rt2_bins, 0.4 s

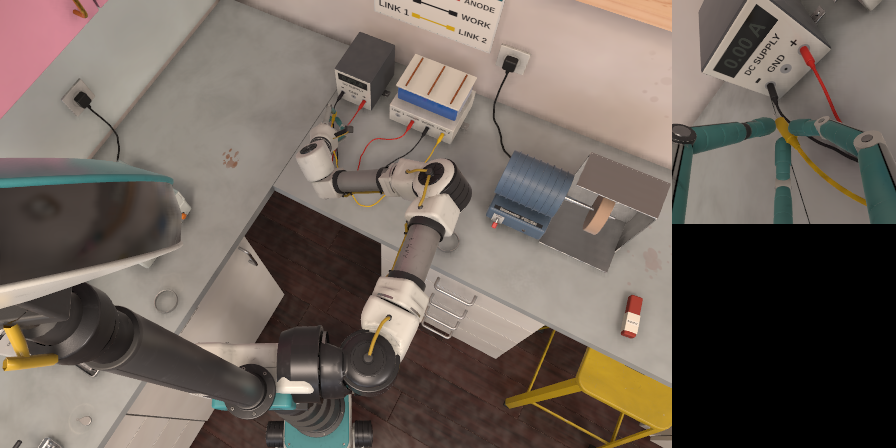R 780 -112 996, 82 -11 -57, -56 9 -82, 12, tips 0 -15 199, 9 6 203, -10 5 203. Base. Camera -95 -224 2282, 38 8 -92, 0 -100 -8

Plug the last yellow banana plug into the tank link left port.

0 114 57 118 127 128 91 241 128 128 128 128 128 128 128 128 128 128 128 128
